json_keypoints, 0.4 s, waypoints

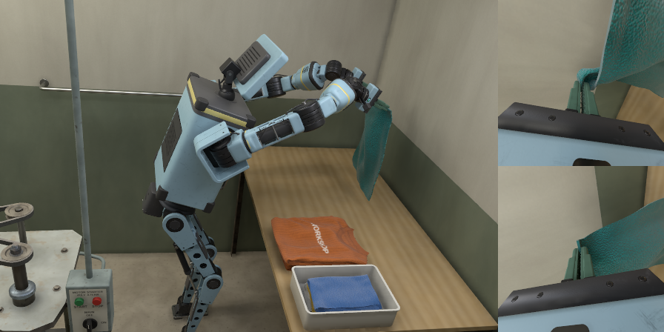R 748 -95 1331, 92 0 -38, -38 5 -92, 3. L 766 88 1341, 92 -13 -37, -36 6 -93, 4. Base. Camera -276 -1764 1981, 23 85 -47, 97 -21 11
{"right": {"points": [637.5, -94.9, 1377.5, 752.6, -95.3, 1341.8, 743.9, -94.1, 1320.9]}, "left": {"points": [655.6, 103.5, 1384.6, 761.8, 88.8, 1329.5, 770.6, 87.2, 1352.0]}, "base": [0.0, 0.0, 0.000]}

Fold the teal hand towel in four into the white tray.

{"right": {"points": [651.5, -96.2, 1380.8, 766.4, -95.4, 1344.6, 758.1, -95.5, 1324.5]}, "left": {"points": [658.7, 104.5, 1379.9, 765.8, 90.3, 1326.9, 773.0, 89.1, 1345.5]}, "base": [0.2, 0.1, 0.000]}
